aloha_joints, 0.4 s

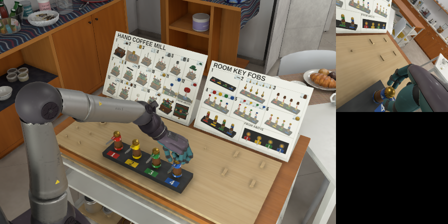R joints -18 11 -17 113 -41 41 82, 498 -58 942, -1 0 -100, 62 -78 -1, 29, tips 15 25 124, 24 69 125, 6 69 125, -10 41 66, -21 39 60. Torso joints 584. Base. Camera -104 -610 1783, 56 55 -61, 69 -72 -1
[-0.318, 0.194, -0.290, 1.970, -0.723, 0.723, 1.431, 0.30, 0.015, 0.025, 0.124, 0.024, 0.069, 0.125, 0.006, 0.069, 0.125, -0.010, 0.041, 0.066, -0.021, 0.039, 0.060, 0.584, 0.000, 0.000, 0.000]

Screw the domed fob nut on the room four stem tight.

[-0.197, 0.123, -0.254, 2.046, -0.605, 0.467, 0.973, 0.30, 0.015, 0.025, 0.124, 0.024, 0.069, 0.125, 0.006, 0.070, 0.125, -0.010, 0.041, 0.065, -0.021, 0.039, 0.060, 0.584, 0.000, 0.000, 0.000]
